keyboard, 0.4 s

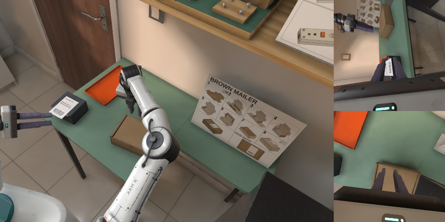R -62 814 620, 4 99 13, 95 0 -31, 30. L -439 853 582, 83 37 42, -19 89 -41, 29. Base. Camera 955, 7 79 61, 100 -9 0

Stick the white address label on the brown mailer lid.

R> d46 f1 s1 e4 L> a35 f14 w30 i10 e8 l8
